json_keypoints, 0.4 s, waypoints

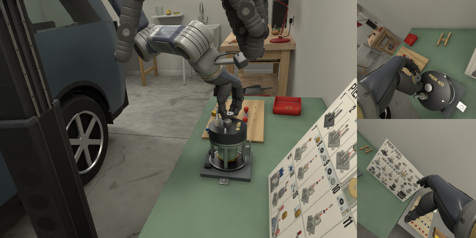R 369 -393 1248, 0 0 -100, 100 0 0, 96, tips 15 -12 123, 21 106 124, 4 106 125, -13 107 122, -28 104 102. L 448 22 994, 0 0 -100, -62 -78 0, 26, tips 15 -26 124, 24 -67 125, 6 -68 125, -10 -41 60, -22 -39 54. Base. Camera 387 -644 1288, -11 90 -42, 99 8 -8
{"right": {"points": [369.5, -393.4, 1367.6, 311.1, -393.2, 1247.8, 427.1, -393.1, 1247.4], "thumb": [14.9, -12.0, 123.1], "index": [21.1, 105.6, 124.2], "middle": [3.9, 106.3, 125.3], "ring": [-12.6, 106.7, 121.6], "little": [-28.2, 104.4, 102.2]}, "left": {"points": [448.1, 22.8, 1114.2, 434.1, 4.3, 994.3, 462.9, 40.5, 994.2], "thumb": [14.7, -26.5, 124.0], "index": [23.9, -67.4, 124.9], "middle": [6.3, -68.3, 125.2], "ring": [-9.6, -40.5, 60.0], "little": [-21.7, -39.3, 54.0]}, "base": [0.0, 0.0, 0.000]}

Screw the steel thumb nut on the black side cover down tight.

{"right": {"points": [369.0, -393.2, 1367.8, 310.7, -393.0, 1247.9, 426.6, -393.0, 1247.6]}, "left": {"points": [448.7, 21.8, 1115.4, 435.9, 2.0, 995.4, 461.7, 41.8, 995.4], "thumb": [14.8, -26.4, 124.0], "index": [23.8, -67.6, 124.9], "middle": [6.3, -68.5, 125.2], "ring": [-9.6, -40.8, 63.1], "little": [-20.8, -39.3, 56.8]}}
